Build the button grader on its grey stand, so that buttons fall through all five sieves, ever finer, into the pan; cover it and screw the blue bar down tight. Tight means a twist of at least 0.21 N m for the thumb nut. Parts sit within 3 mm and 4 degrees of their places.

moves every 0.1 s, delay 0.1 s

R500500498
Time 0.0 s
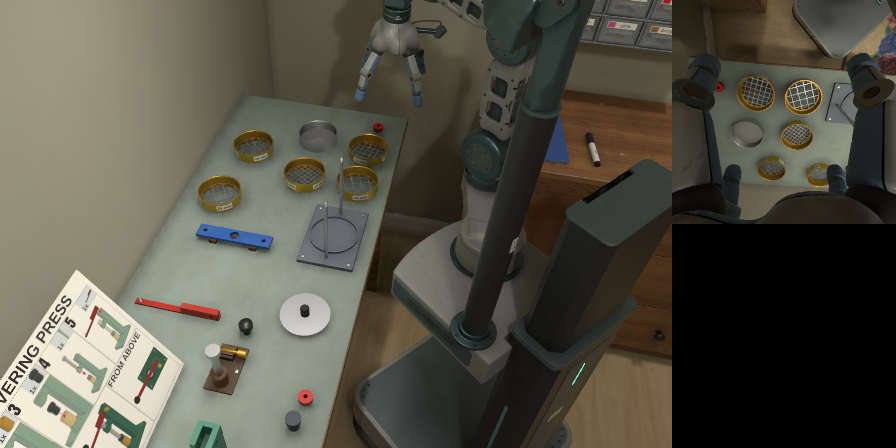C546 R532694548500600500420500440160t500407658i593500658m500593658r407500658e586638500

hold
Re500500513
R501501499e503500518
Re502501517
hold
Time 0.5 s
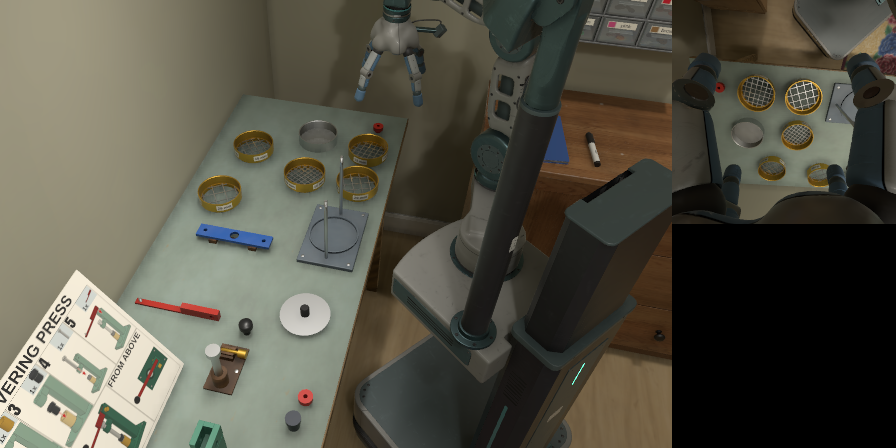C546 R532694548500600500420500440160t500407658i593500658m500593658r407500658e588638503

Re499501512
hold
Re500501509
Re502501507
Re504500505
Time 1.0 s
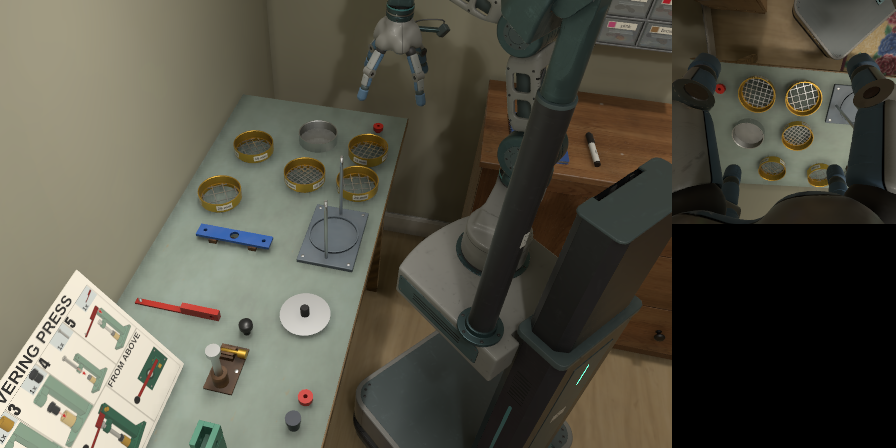C546 R533694548500600500420500440160t500407658i593500658m500593658r407500658e588639508

hold
R500502498e506499502
Re506499502
Re506498501
Re506498501
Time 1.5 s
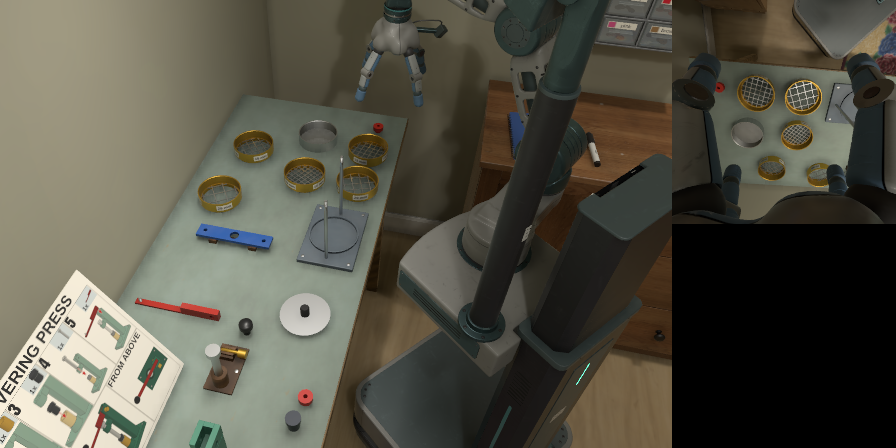C546 R532694548500600500420500440160t500407658i593500658m500593658r407500658e587639509

Re506498501
Re506498501
hold
Re506498501
hold
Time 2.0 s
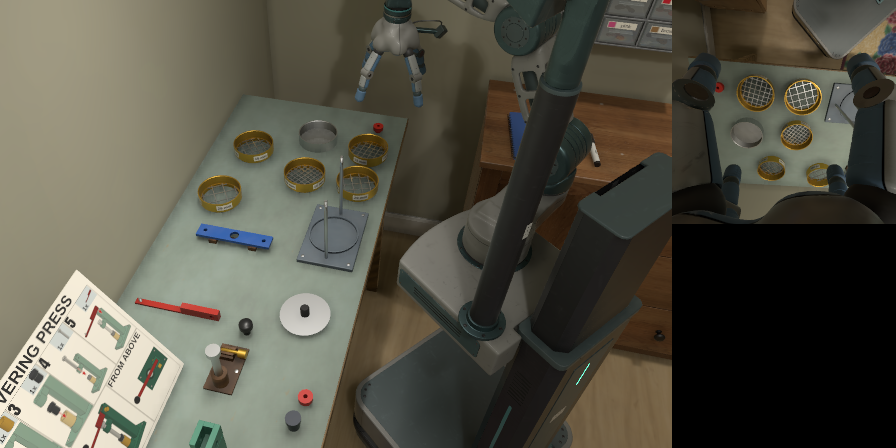C546 R532694548500600500420500440160t500407658i593500658m500593658r407500658e587639510

hold
hold
B500500501
B501500508
B502500519
B503500533
